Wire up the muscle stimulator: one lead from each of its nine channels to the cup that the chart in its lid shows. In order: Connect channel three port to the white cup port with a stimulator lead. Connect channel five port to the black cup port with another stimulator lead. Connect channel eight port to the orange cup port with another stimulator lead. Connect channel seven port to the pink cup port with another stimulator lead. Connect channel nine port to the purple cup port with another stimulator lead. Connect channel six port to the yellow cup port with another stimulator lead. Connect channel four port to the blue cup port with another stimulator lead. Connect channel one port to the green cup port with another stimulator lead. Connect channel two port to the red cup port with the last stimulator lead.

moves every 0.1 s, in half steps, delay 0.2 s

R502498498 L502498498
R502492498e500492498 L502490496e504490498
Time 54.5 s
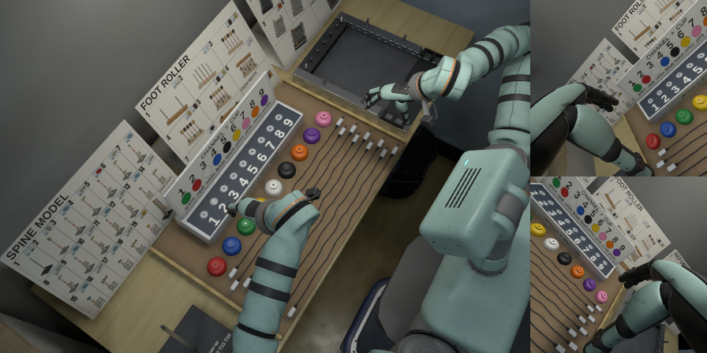C564 R558745411500600500415500552081t513490603i518589604m503590605e637723440 L482739343500600500585500448080t513510603i518411604m503410605e484716261

R504478496e508474494 L504476496e512466493
R506462494502500502500e510458493 L506462496502500502500e519446489
R506450494e506450494 L506450494e523436489
R504442496e502450496 L504442494e522434493
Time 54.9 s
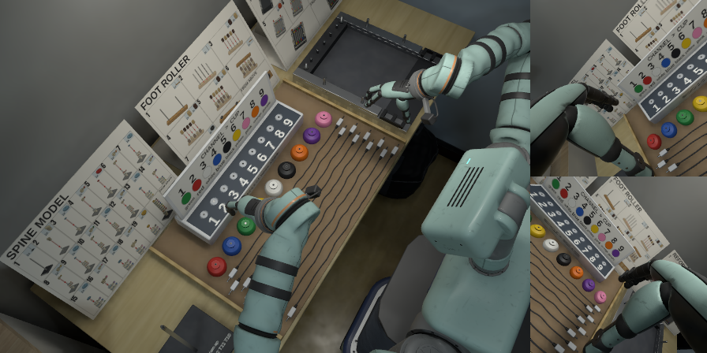C564 R558742411500600500415500552081t513490603i518589604m503590605e638720439 L482735343500600500585500448080t513510603i518411604m503410605e486712260

R502448498e498456496 L502448498e518444497
R498458500e498462498 L498460500e514456499
R498464500e500464498 L498466500e510460499
R500458500e502460496 L500460500e512456499
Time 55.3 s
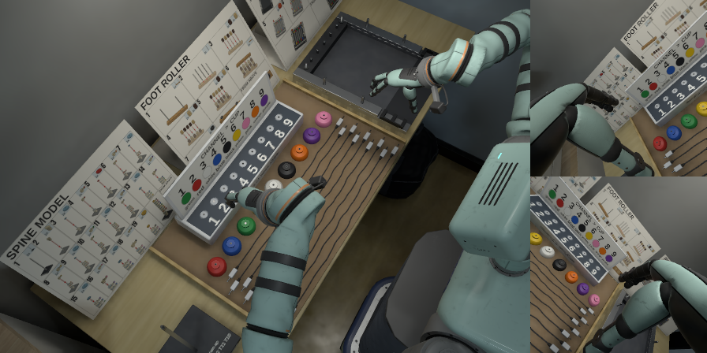C564 R559731411499600501415499552081t513490603i518589604m503590605e640708438 L483724343499600500585501448080t513510603i518411604m503410605e491698258

R502458498e502460496 L502458498e512456499
R502462496e500462498 L502462496e510460499
R500462498e500460498 L500462498500500500500e510456499
R498464500500500500500e500458496 L498466500e510456501
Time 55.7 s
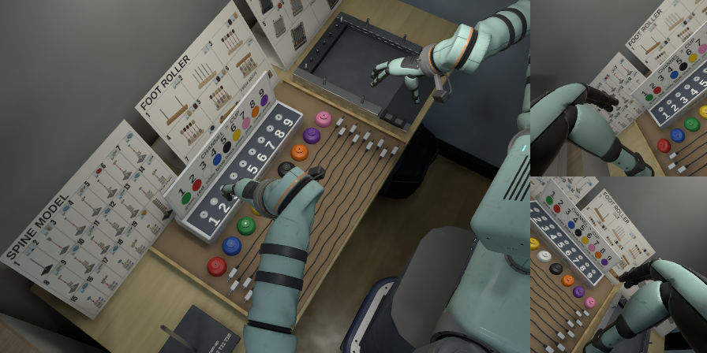C564 R558722411500600500414499552081t513490603i518589604m503590605e640699437 L483716343499600500585501448080t513510603i518411604m503410605e494688257

R498476500e502462496 L498476500e508464500
Re500480498 L498490500e504480500
R500496498500500500500 L500498498500500498500
L500498498
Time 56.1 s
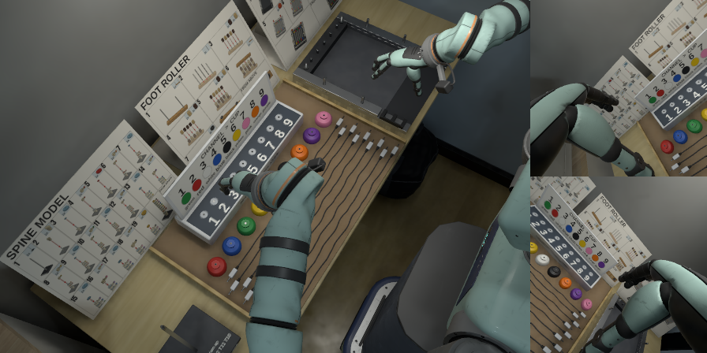C564 R558716411500600500415500552081t513490603i518589604m503590605e641690436 L482709343499600500585500448080t513510603i518411604m503410605e496678257

hold
hold
hold
Lm500503500
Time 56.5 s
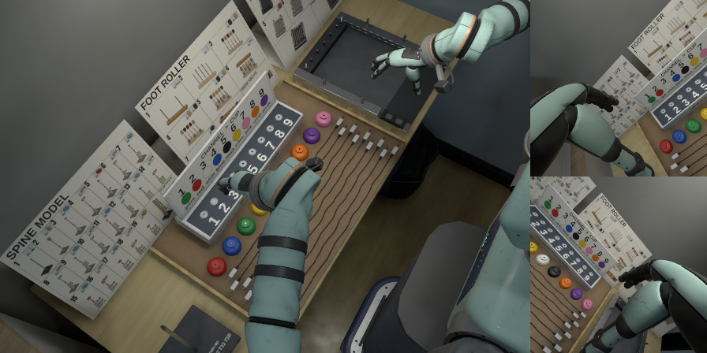C564 R558717411500600500414500552081t513490603i518589604m503590605e641690436 L482710343501600500585499448080t513510603i518411604m503410605e496678257

R502496498 Li498500500m500520498
Li496500500m500543484
Li496500500m501547463
Li497500500m502531462
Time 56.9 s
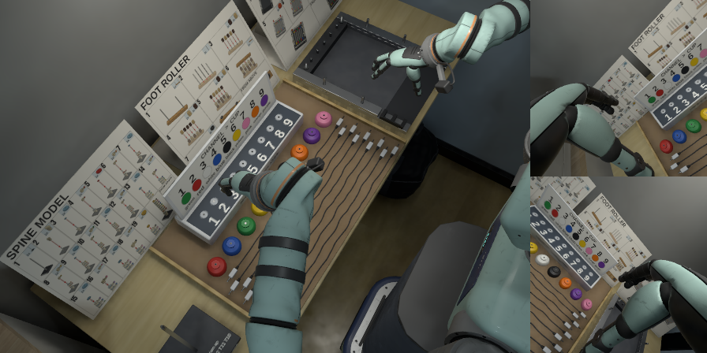C564 R558717411500600500414500552081t513490603i518589604m503590605e641690436 L482710343500600500585500448080t513510603i517411604m503422605e496678257

Lm502512475
hold
Lm500501495
hold
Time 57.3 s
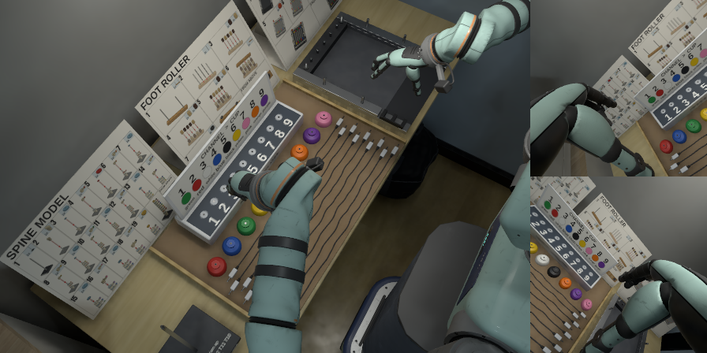C564 R558717411500600500414500552081t513490603i518589604m503590605e641690436 L482710343500600500585500448061t513510603i513411604m505463566e496678257

Rm500497500
Ri498500500m500480498
Ri496500500m501457483
Ri495500500m502453463
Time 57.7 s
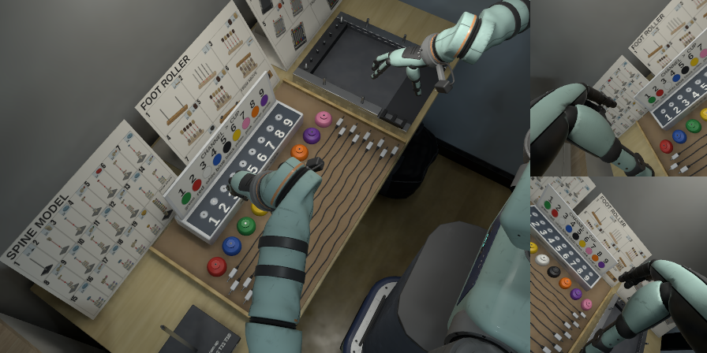C564 R558717411500600500414500552081t513490603i518589604m503588605e641690436 L482710343500600500585500448061t513511603i513411604m505463562e496678257

Rm501469463
Rm501488476
hold
Rm500499495
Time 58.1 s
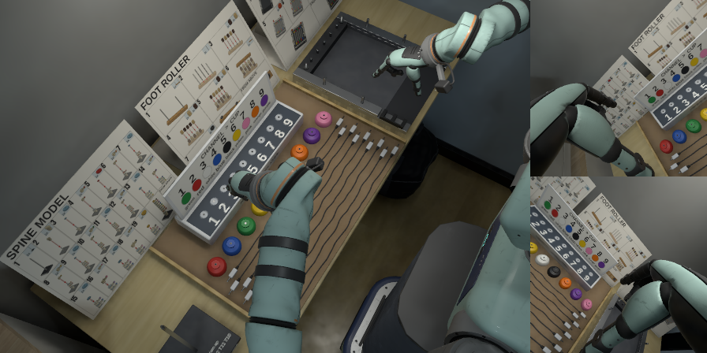C564 R558717411500600500414500552061t513490603i513588604m505538570e641690436 L482710343500600500585500448061t513511603i513411604m505463562e496678257

hold
B507497497
B519490492
B531484488
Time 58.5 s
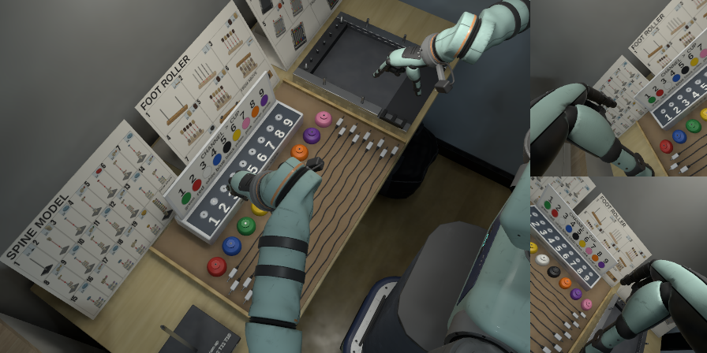C564 R558716411500600500415500552060t513490603i513587604m505537563e641690436 L482710343500600500585500448061t513511603i513411604m505463562e496678257

L493504518498500500500 B536481486
B533483487
B522489491
hold
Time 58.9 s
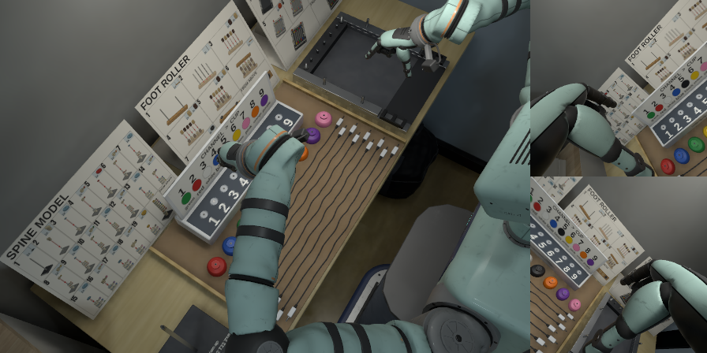C564 R553717427500600500417500555060t513490603i513587604m505537563e638690446 L475710362500600500583500445061t513511603i513411604m505463562e487678272

hold
hold
hold
hold
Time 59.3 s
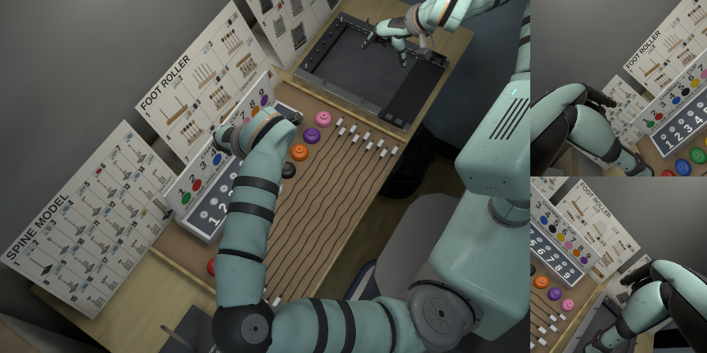C564 R554716429499600501417499556060t513490603i513587604m505537563e638689451 L475709365500600500583500444061t513511603i513411604m505463562e484677278

hold
hold
hold
hold
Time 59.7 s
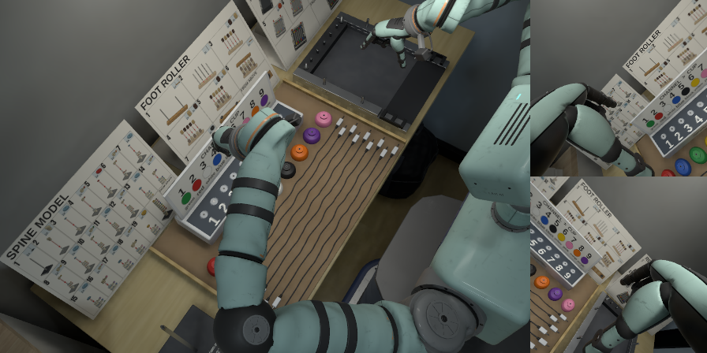C564 R552717431500600500417500556060t513490603i513587604m505537563e637690451 L473710367500600499583499444061t513511603i513411604m505463562e484678279

hold
R496514500504500498500t500504501i500496501 L498516492498500502500t500496501i500504501
R489536509506500494500t500510501i500490501 L493540490494500504500t500490501i500509501
R485556513508500492500t500511501i500488501 L491560483490500505500t500489501i500512501
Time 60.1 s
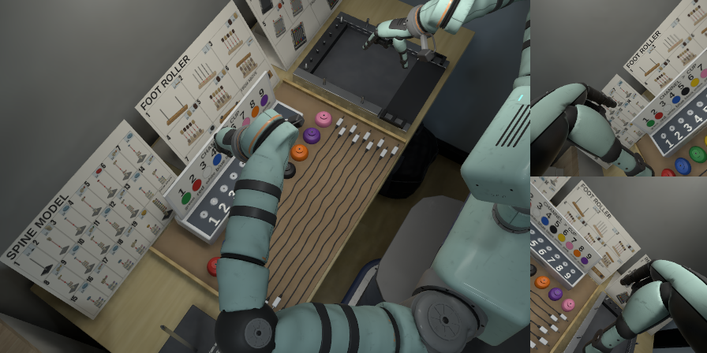C564 R553717430500600501417499556060t513490603i513587604m505537563e638689451 L474710365500600500583500444060t513510603i513411604m505463562e484677279

R483568511510500493500t500513500 L491574476488500507500t500487500i500514500
R485572509512500493500t500512500i500492499 L491578472489500509500t500488500i500513500
R485572509514500493500t500512500i500491499 L494578470489500509500t500488500i500513500
R485574509514500493500t500513500i500490500 L494580470488500507500t500487500i500512500
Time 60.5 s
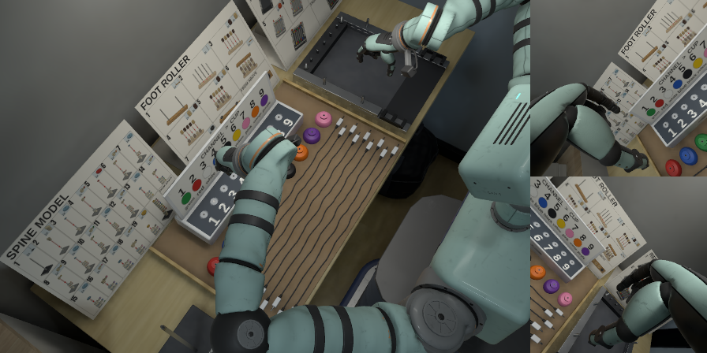C564 R550731433506600507417501556040t513503605i513574606m505537563e633694453 L472725361495600492583500444040t513497605i513426605m505463562e482682277

R485574511512500493500t500511500i500488500 L491580472488500507500t500488500i500512500
R483576513512500493500t500509500i500488500 L491582474488500507500t500491500i500510500
R483576513512500493500t500509500i500494500 L491582474488500507500t500491500i500504500
R483574511512500493500t500503500i500494500 L491580472487500509500t500497500i500504500
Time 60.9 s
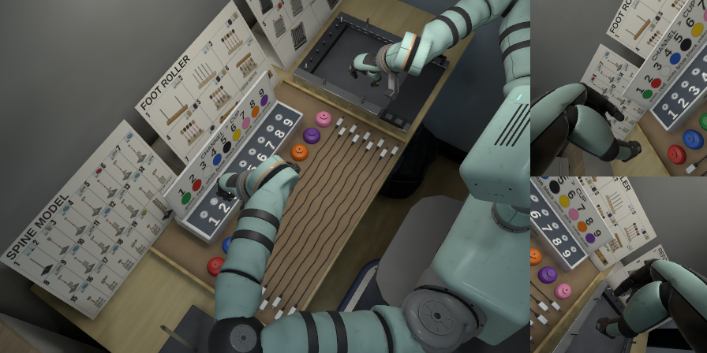C564 R546748437512598517417500556020t513517605i513562606m505537563e625704456 L469744355488598483583500444018t513483605i513441605m505463562e480689276

R485574511512500493500t500503500 L491580472489500509500t500496500
R485574511512500493500t500503499i500495499 L493580472490500507500t500497499i500505499
R485574511514500493500t501513497i502487496m500500498 L493580472488500507500t501487496i502513496m500500498
R483576513514500493500t500502499i500497499m500500499 L491580472487500509500t500497499i500503499m501500500
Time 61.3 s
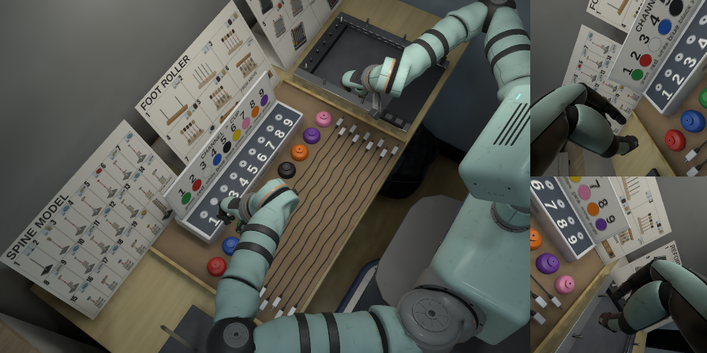C564 R543765440518595526417501556011t513522605i513555606m505537563e618715456 L467762349482595474583500444010t513477605i513446605m505463562e478698276

R483576513512500493500t500507498i501493498m500500498 L491580472489500509500t500492498i500507498m500500499
R485576513512500493500t499495501i499507502m500500501 L491580472489500509500t499506502i498492502m500500501
R485574511512498493500 L491580474487500509500
R487568509512498493500 L493576476488500507500i499493502m500500501
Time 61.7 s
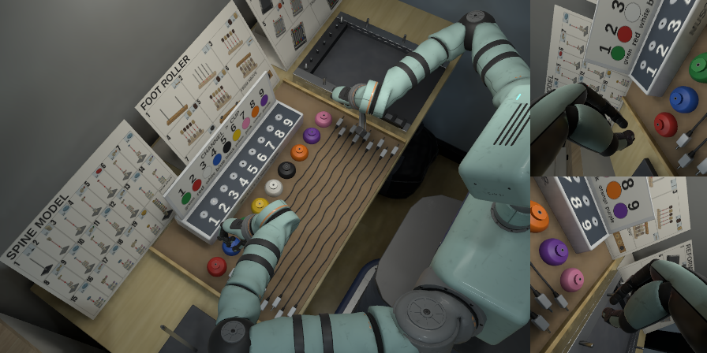C564 R539783443524591535417500556000t513529603i514547603m505537561e611727454 L464781343476591465583500444000t513470603i514453603m505463561e477709277

R490560507512500493500t500498501 L495568480490500507500e503540518
R494542506510500495500 L499548488492500508500t500501500
R500524500508500496500 L502526496494500506500
R502510498 L504510500496500504500
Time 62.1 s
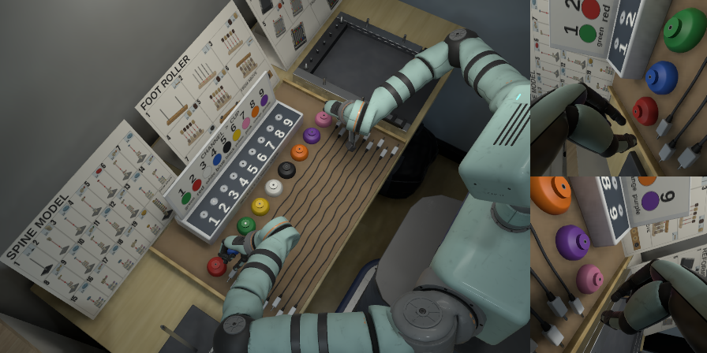C564 R536798446530585543417501556008t512525604i513553605m505537562e606738450 L462797338471586457583500444008t512475604i513446605m505463562e477720280

hold
hold
hold
hold
R502494500
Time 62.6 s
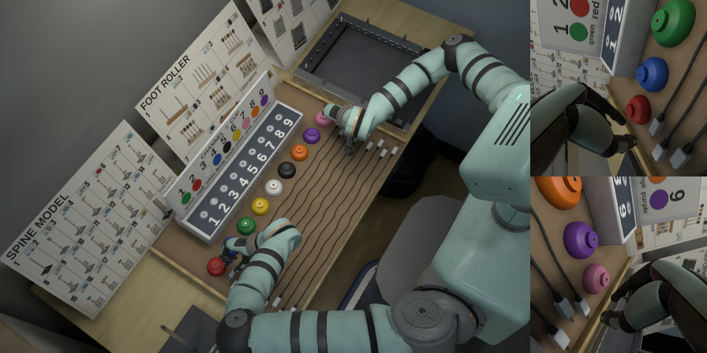C564 R536800446531584545417500556008t513525604i513554605m505537562e604740449 L463800338469584455583500444008t513476604i513446605m505463562e478723283

L502494498
hold
R502496498
hold
hold
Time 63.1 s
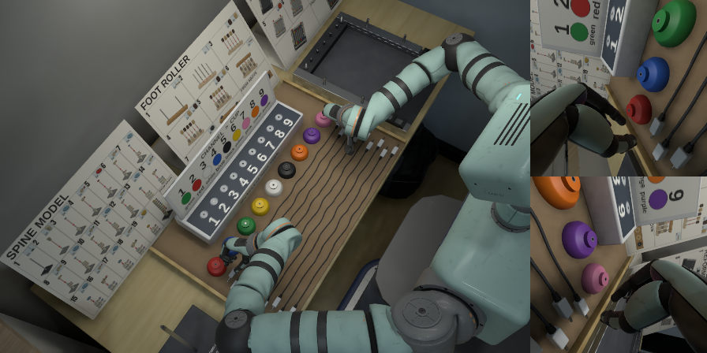C564 R536800446531584545417500556008t513525604i513554605m505537562e604740449 L463799338469584455583500444008t513476604i513446605m505463562e478722283

R504512500510500493500 L502514500490500505500
R506530502521500487500 L502532500481500513500
R506544504523500485500 L502544500477500515500
R506548504521498487500 L502548498479502513500
R504534500512498493500 L504534498487502509500
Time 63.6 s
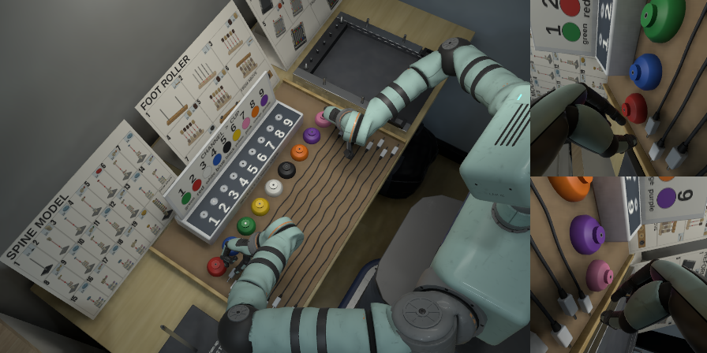C564 R537803447535579551417500556008t513525604i513554605m505537562e602743447 L463803338466579449583500444008t513476604i513446605m505463562e478726287

R504518496 L504518498
L502506498
R502504500
hold
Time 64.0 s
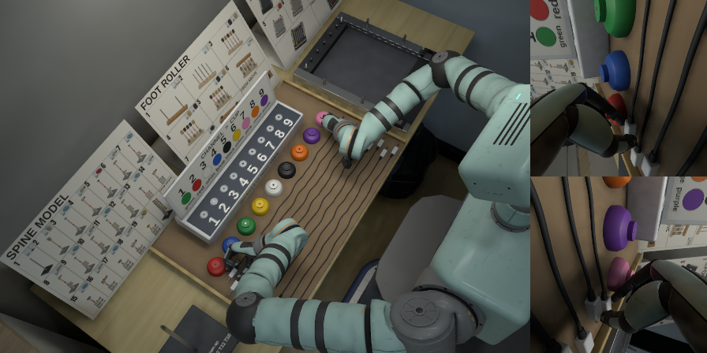C564 R538811448539571559417500556008t513525604i513553605m505537562e599749443 L463811337460571442583500444008t513476604i513446605m505463562e481734293

hold
Ri499503501
hold
Rt500504500i500498501 Lt500497500i500504500
